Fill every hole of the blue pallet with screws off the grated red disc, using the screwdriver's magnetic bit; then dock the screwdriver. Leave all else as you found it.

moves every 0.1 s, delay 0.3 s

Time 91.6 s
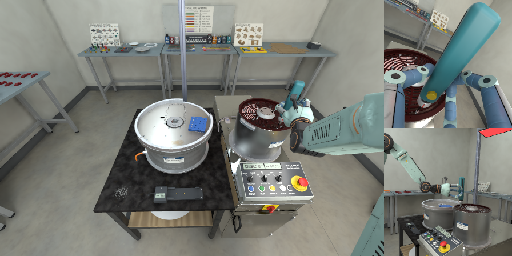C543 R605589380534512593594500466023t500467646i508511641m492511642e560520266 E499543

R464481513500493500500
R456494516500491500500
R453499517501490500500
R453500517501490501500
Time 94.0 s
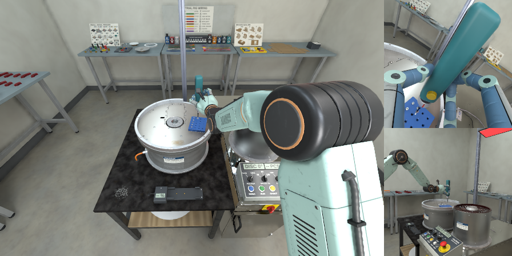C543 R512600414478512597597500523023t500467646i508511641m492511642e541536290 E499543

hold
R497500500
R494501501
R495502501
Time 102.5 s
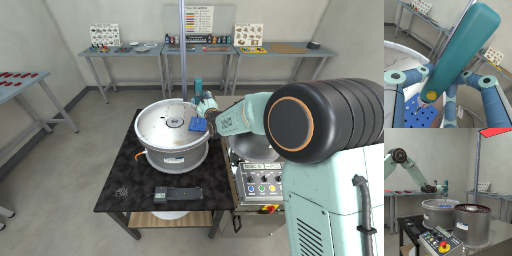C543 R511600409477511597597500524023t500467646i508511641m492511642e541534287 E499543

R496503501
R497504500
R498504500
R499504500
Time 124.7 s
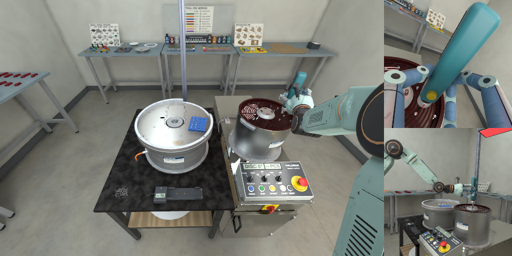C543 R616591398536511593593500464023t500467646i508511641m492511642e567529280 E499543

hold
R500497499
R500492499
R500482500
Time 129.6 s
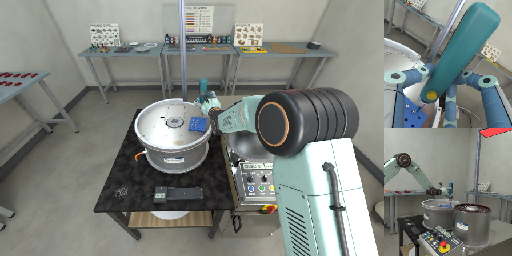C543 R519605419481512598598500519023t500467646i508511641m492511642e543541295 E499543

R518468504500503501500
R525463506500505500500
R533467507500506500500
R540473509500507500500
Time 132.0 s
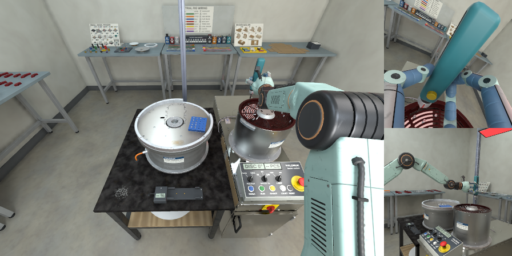C543 R586587435516511598599500484023t500467646i508511641m492511642e562544297 E499543

R500505500
R500503500
hold
hold
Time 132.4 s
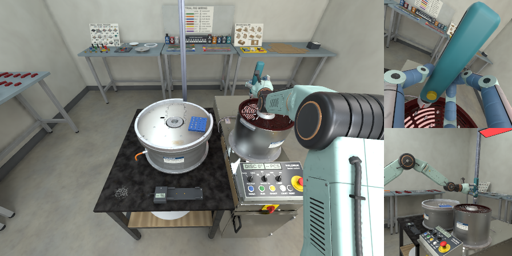C543 R587592435516511598599500484023t500467646i508511641m492511642e562545298 E499543

R500497500
R500493500
R500483500
R498474498
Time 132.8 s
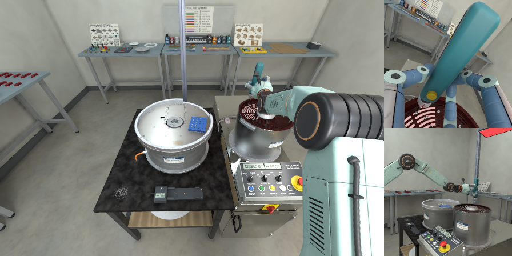C543 R587592435516511598599500484023t500467646i508511641m492511642e562545298 E499543

R490469495500499500500
R479470493500497500500
R466480489500495500500
R457494486500494500500
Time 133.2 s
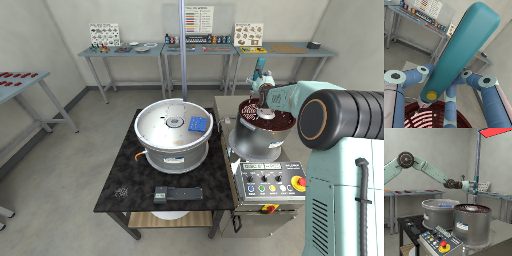C543 R585583434516512598599500484023t500467646i508511641m492511642e561541295 E499543

R453501486500494500500
R453503486500493500500
R453505486500492500500
R453506485500492500500
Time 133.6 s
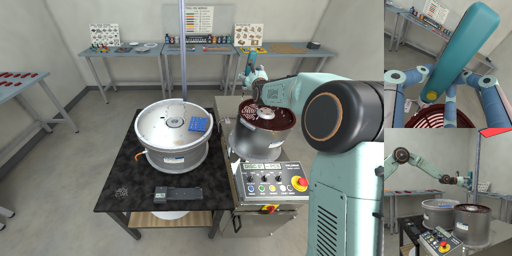C543 R568578429508511599600500492023t500467646i508511641m492511642e556534289 E499543

R454508485500493501500
R454509486500493501500
R454511486500492500500
R454512486500492500500
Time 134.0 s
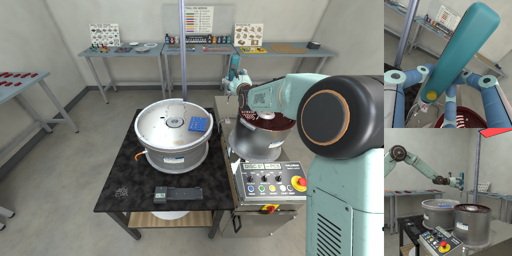C543 R547581422497511599600501503023t500467646i508511641m492511642e550531285 E499543

R456514486500492500500
R458517486500493500500
R468524490500494500500
R481529494500496500500
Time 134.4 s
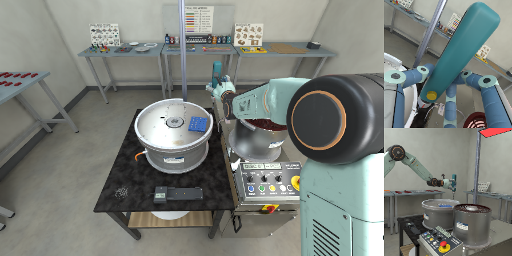C543 R527586416486511598599500514023t500467646i508511641m492511642e546531284 E499543

R492525497
R498517499
R500508500
hold
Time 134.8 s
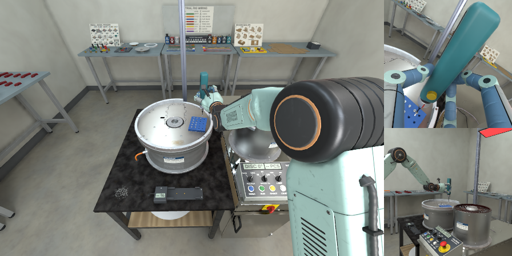C543 R517598413480511597598500520023t500467646i508511641m492511642e543534288 E499543

hold
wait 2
R497500501
R495501501
R495502501
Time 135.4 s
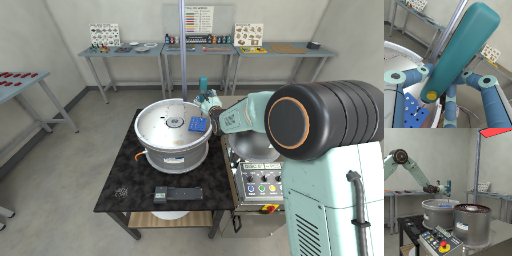C543 R517600413480511597598500520023t500467646i508511641m492511642e542535289 E499543

R497503501
R498505500
R499506500
R500506500
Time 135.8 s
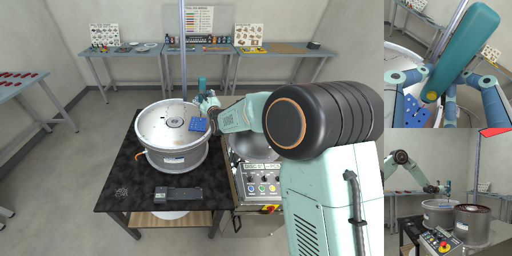C543 R515600414480511597598500520023t500467646i508511641m492511642e542536290 E499543

R500506500
R500506499
R501505499
R502502500
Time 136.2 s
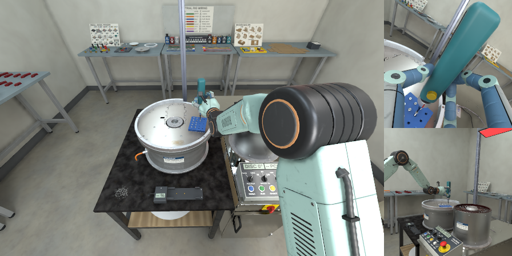C543 R515603414480511597598500520023t500467646i508511641m492511642e541538292 E499543

R504500500
R506500500
R509500500
R510499501
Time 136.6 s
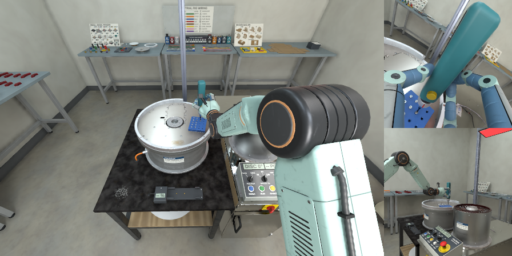C543 R515605414480511597598500520023t500467646i508511641m492511642e541538292 E499543

R510495501
R510487502500501500500
R512478502500502500500
R517469504500503500500
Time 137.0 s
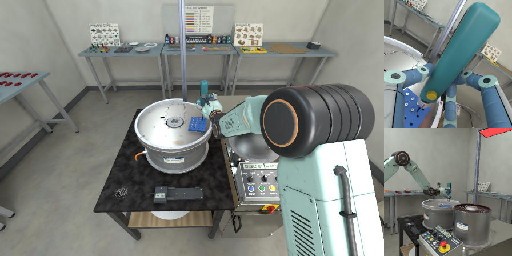C543 R519605414480511597598500520023t500467646i508511641m492511642e543538292 E499543

R524465506500504500500
R532467508500506501500
R538473510500507501500
R542480511500507500500
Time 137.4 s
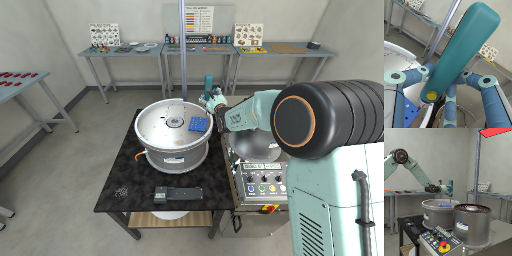C543 R526594416484511598599500517023t500467646i508511641m492511642e546533287 E499543

R544483511500508500500
R546486511500508500500
R546488511500508500500
R545490512500508500500
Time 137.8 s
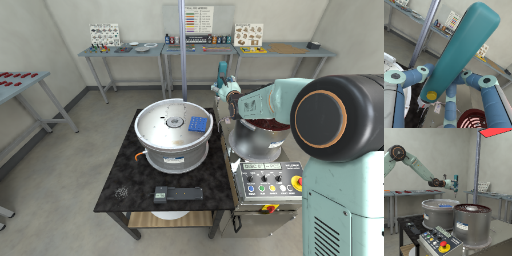C543 R543584420493512599600501507023t500467646i508511641m492511642e550531285 E499543

R545491512500508500500
R546493512501508500500
R547496511501507500500
R547498511500507500500
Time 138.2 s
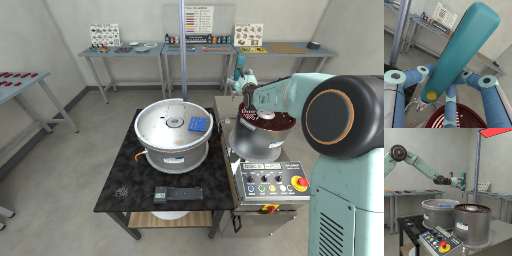C543 R563579425505512599600501495023t500467646i508511641m492511642e555533287 E499543

R545502511500507500500
R536511509500505500500
R525521506500504500500
R512521503
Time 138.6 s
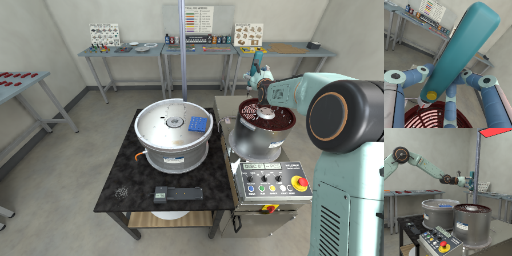C543 R584578430515512598599501484023t500467646i508511641m492511642e561537291 E499543

R503515500
R500507499
hold
hold
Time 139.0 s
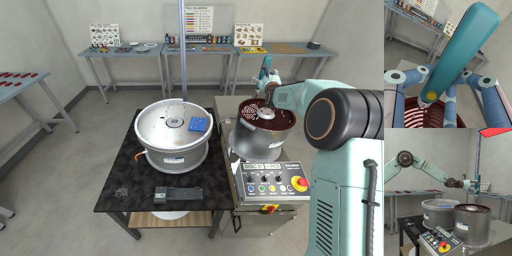C543 R593586433520512597598501480023t500467646i508511641m492511642e564542295 E499543

R500506501
R500512501
R500513501
R500509500
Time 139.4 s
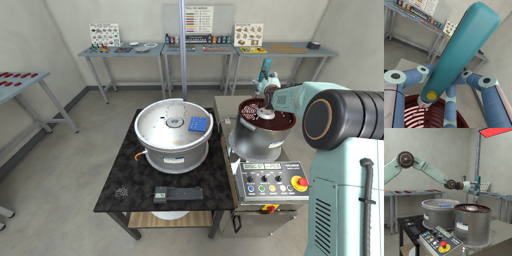C543 R593587433520512597598501480023t500467646i508511641m492511642e564543296 E499543

R500504499
R500502499
hold
hold
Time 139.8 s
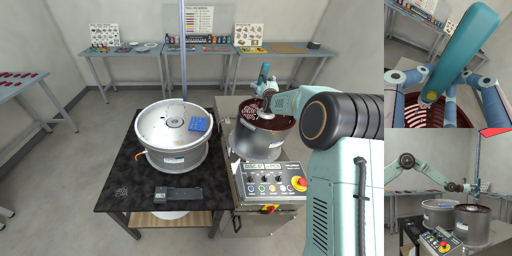C543 R593592433520512597598501480023t500467646i508511641m492511642e564544298 E499543

R500498500
R500493500
R500482500
R497472499
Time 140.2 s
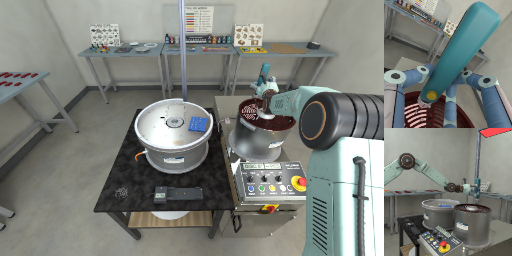C543 R594592433520512597598501480023t500467646i508511641m492511642e564544298 E499543

R485468495501498500500
R472473490500496500500
R460482487500495500500
R453494485500493500500
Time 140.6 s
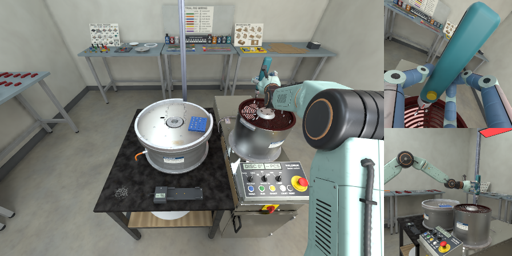C543 R591582432519511598598501481023t500467646i508511641m492511642e562540294 E499543

R450500484500492500500
R450502483500492500500
R450503483500493500500
R450506484500492500500
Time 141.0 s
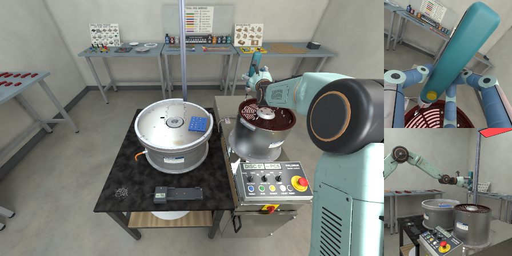C543 R571578426509512599600500490023t500467646i508511641m492511642e557533287 E499543

R450508485500492500500
R450509484500492500500
R450511484500491500500
R451512484500491500500
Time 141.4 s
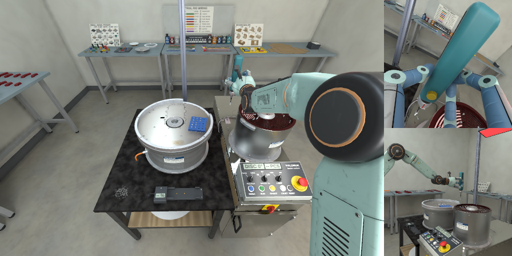C543 R549581419499511599600500501023t500467646i508511641m492511642e551529283 E499543

R452514484500491500500
R454516485500492501500
R464524488500493501500
R475531492500495500500
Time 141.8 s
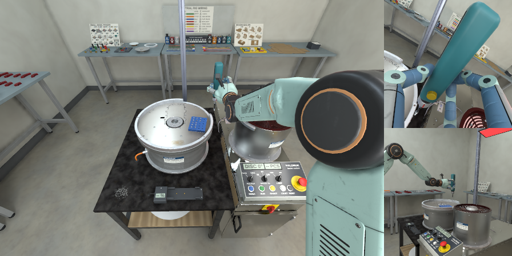C543 R528586412486511598599500514023t500467646i508511641m492511642e546528281 E499543

R488528496
R497518499
R500508500
R500503500
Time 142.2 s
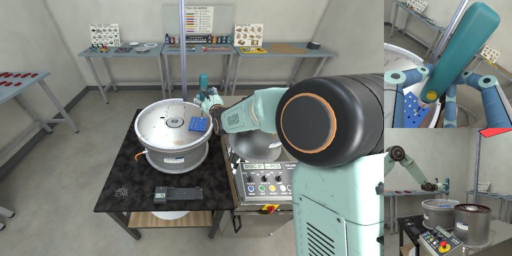C543 R516597408480511597598500521023t500467646i508511641m492511642e543532285 E499543

hold
hold
R498500500
R496501501
R495502501
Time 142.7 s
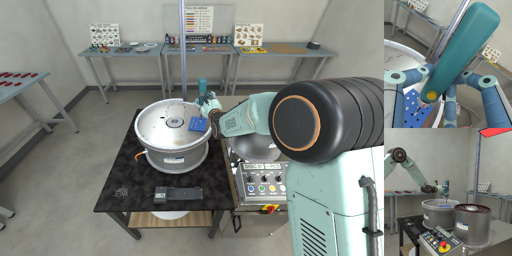C543 R516600408479511597598500521023t500467646i508511641m492511642e542533287 E499543

R497503501
R499504500
R500505500
R500506500
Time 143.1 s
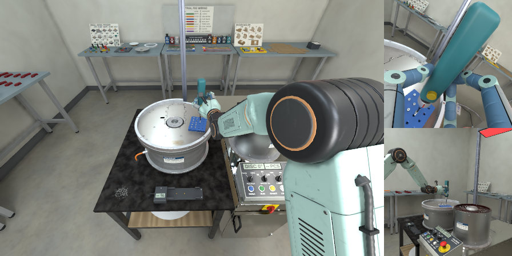C543 R514601409479511597598500521023t500467646i508511641m492511642e541534288 E499543

R500507500
R501507499
R501505499
R502502500
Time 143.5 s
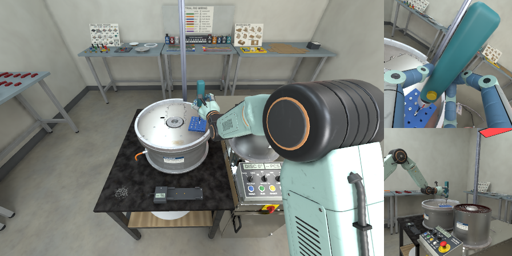C543 R514603409479511597598500521023t500467646i508511641m492511642e541535289 E499543

R504500500
R507500500
R508500501
R509499501
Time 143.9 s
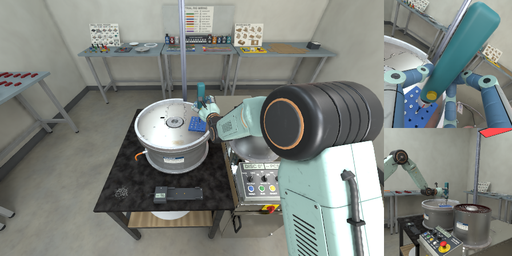C543 R515605409479511597598500521023t500467646i508511641m492511642e541536290 E499543

R510495501
R512485502500501500500
R513475504500502500500
R520466506500504500500
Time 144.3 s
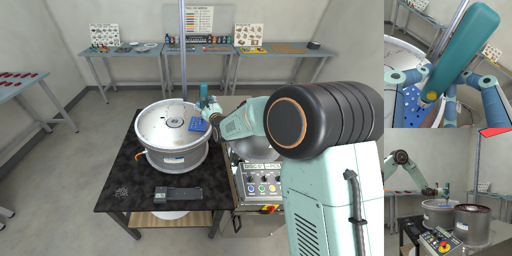C543 R518605409479511597598500521023t500467646i508511641m492511642e543535290 E499543

R528461509500505500500
R537466512500507501500
R543475515500508501500
R547481517500508500500
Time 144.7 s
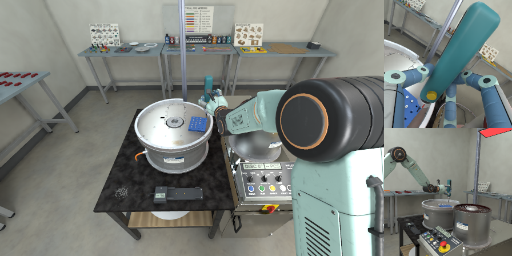C543 R526593411483511598599500517023t500467646i508511641m492511642e546530284 E499543

R549484517500509500500
R549486516500509500500
R549488516500509500500
R550491517500509500500
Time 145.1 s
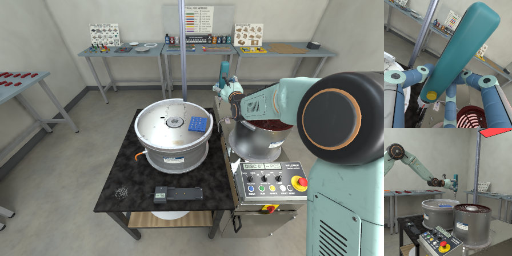C543 R545583418494512599600501506023t500467646i508511641m492511642e551530283 E499543

R550494517500508500500
R550496517501508500500
R550498517501508500500
R550499517500507500500
